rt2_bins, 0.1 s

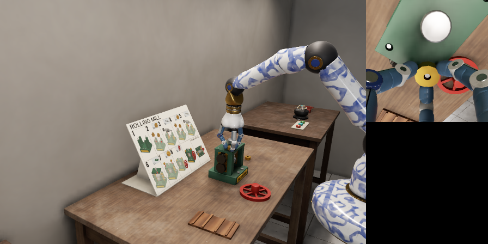R 566 4 962, 2 -4 -100, -100 -9 -2, 25, tips 0 -21 148, 19 10 148, -16 9 146. Base. Camera 100 1064 1402, 53 -80 -28, -83 -56 1

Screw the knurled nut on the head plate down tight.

0 128 127 131 127 130 165 208 128 127 128 128 128 128 127 129 128 128 128 128
